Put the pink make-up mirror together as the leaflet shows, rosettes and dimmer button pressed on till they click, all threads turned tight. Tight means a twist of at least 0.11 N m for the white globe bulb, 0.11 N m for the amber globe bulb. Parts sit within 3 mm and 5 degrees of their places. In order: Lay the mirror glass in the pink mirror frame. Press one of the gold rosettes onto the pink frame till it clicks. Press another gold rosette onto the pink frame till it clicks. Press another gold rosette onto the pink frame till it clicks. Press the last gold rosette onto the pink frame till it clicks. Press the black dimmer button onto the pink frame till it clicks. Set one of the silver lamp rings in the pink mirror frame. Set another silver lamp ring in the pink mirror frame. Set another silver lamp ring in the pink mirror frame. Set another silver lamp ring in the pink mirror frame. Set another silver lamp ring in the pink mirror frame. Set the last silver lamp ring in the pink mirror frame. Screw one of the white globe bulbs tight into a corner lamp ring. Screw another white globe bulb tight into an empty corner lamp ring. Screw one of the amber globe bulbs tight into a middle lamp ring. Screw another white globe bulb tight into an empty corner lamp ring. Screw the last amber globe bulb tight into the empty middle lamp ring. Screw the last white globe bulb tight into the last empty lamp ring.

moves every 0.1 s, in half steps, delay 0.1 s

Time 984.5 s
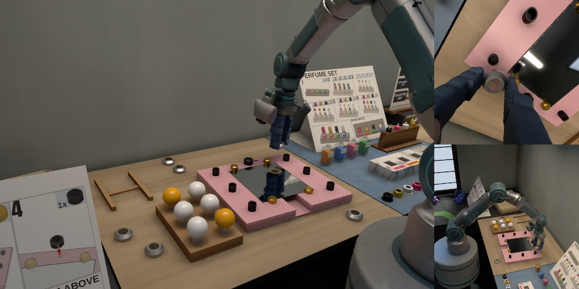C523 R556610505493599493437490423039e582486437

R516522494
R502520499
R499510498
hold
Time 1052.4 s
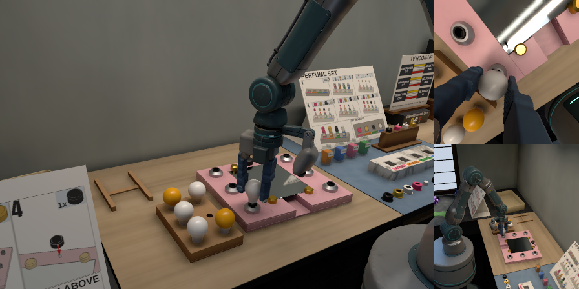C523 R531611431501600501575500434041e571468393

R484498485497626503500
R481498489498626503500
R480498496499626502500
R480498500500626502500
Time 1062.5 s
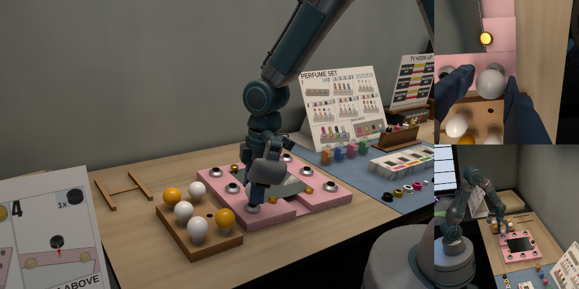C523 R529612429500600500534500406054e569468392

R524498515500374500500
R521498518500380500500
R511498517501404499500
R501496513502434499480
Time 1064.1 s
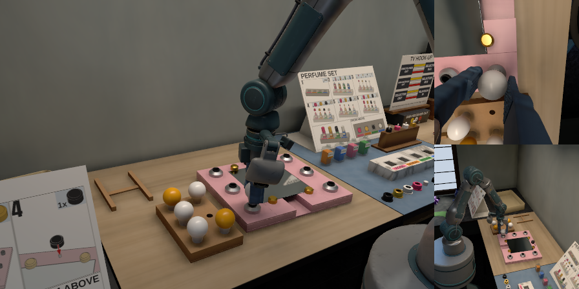C523 R526612429501600500488500401042e568469393

R479498509500624502500
R481498513501624502500
R485498517501624502500
R489498520501624501500
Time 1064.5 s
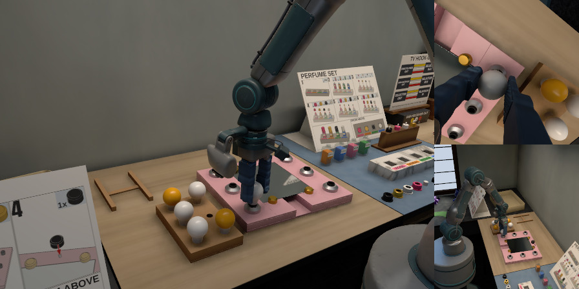C523 R522612432501600499410500456042e565471394

R495498523502624501500
R500498523502624501500
R505498523502622500500
R510498523502622500500
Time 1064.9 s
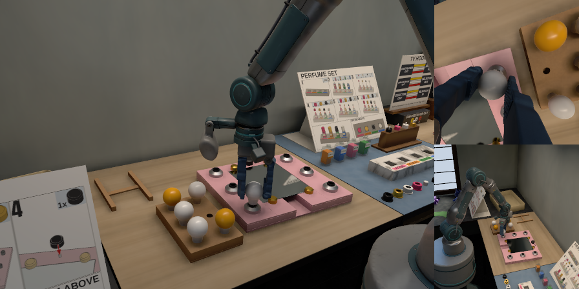C523 R522612436500600499409500541042e565472397

R515498520502624499500
R519498517502622499500
R519498512501608499500
R519498508501594498500
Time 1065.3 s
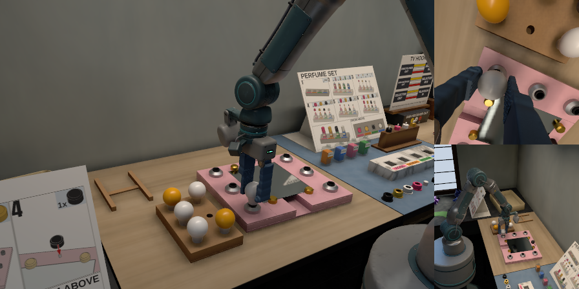C523 R525612439500600499465500594042e567472398

R516498503501588498500
R516496502500586500500
R516496498500588500500
R516496498502584500500
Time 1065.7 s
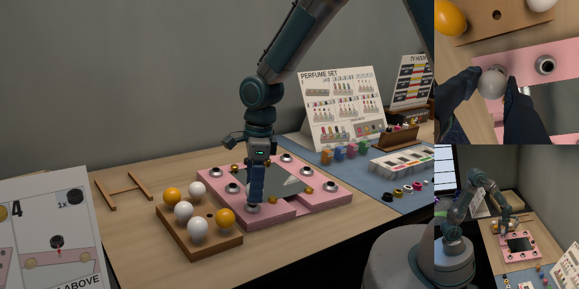C523 R528612439500600499524501597042e568471399

R512496498502554500500
R506496500500522500500
R503496501500506500500
hold
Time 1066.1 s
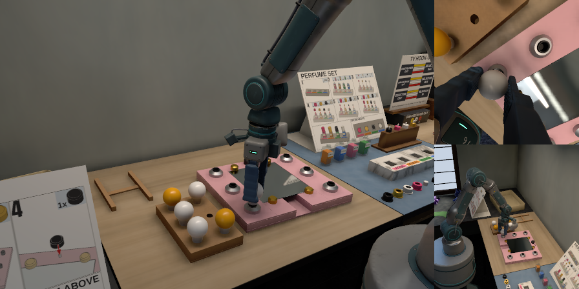C523 R529612439500600500539500592040e569471398

R501496502501502502490
hold
hold
R502496504500502500516
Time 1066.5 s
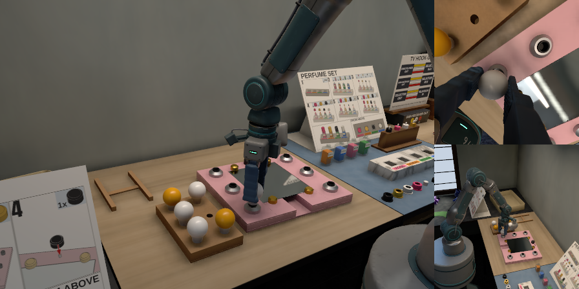C523 R529612439500600500539500592040e569471398

R502496506
hold
hold
hold
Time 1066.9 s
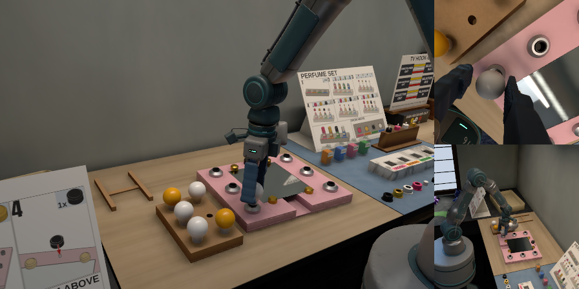C523 R529612440500600500540500592056e569471399

hold
hold
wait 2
R495498502500454500497
R485498506501408502500
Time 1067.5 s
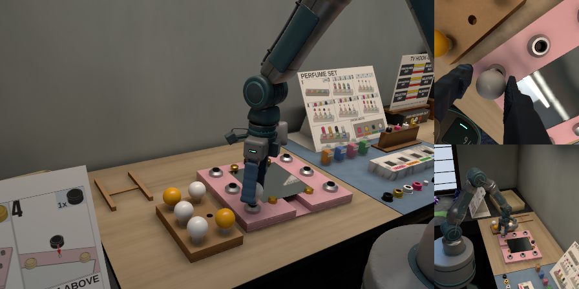C523 R529612440500600500531500595056e569471399

R478498503501386502500
R478496498500390500500
R485496491500410500500
R493498488500438500481
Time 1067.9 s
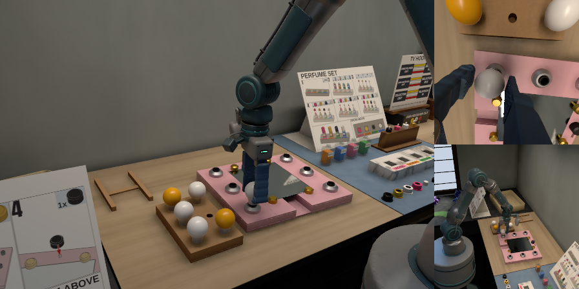C523 R524612440501600500457501590053e566472399

R500498491501470503500
hold
hold
R502498501502506501500
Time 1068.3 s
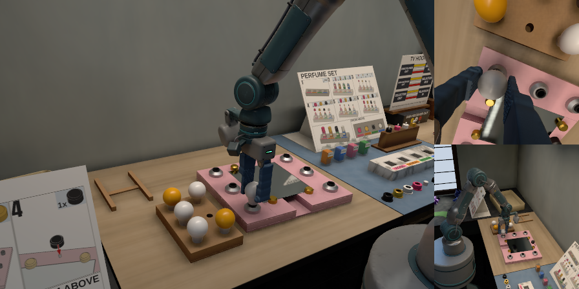C523 R524612439500600500446501584042e566472398

R507498504500532500490
R511498505500562500500
R515496506502580501500
R516496504502586501500
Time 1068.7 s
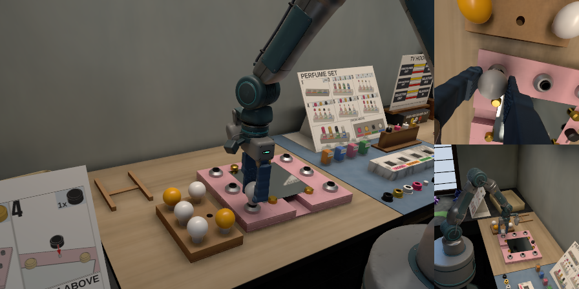C523 R526612440500600500482500598041e567472399

R516496502502586500500
R516496500500588500490
R516496497500588500490
R515496495500582500500
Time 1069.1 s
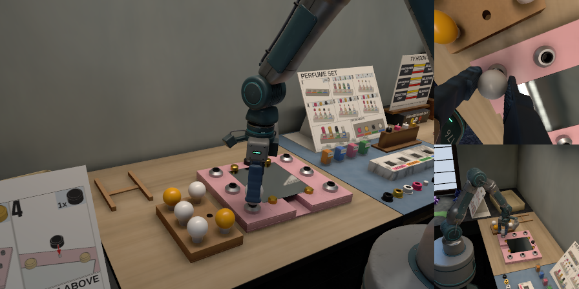C523 R529613439500600499533501594041e569471399

R510496499503554501500
hold
R501496502500508500500
hold
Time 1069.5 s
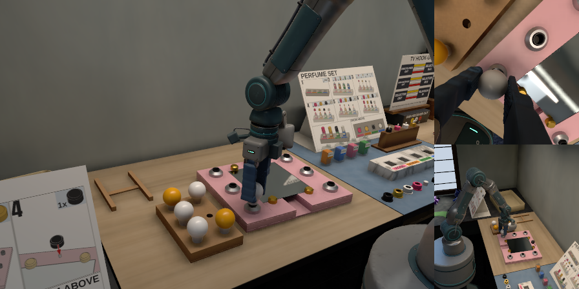C523 R530612439500600500553500585041e569471398

hold
hold
R502496503501504502514
R503496505
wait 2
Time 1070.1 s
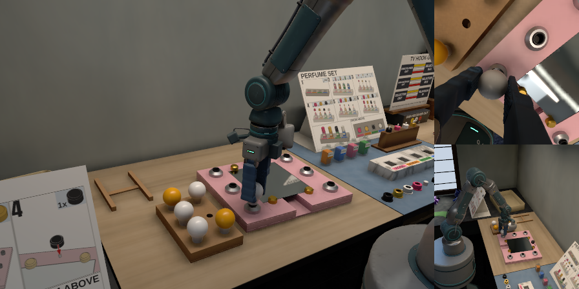C523 R530612439500600500554500584055e569471398

hold
hold
hold
hold
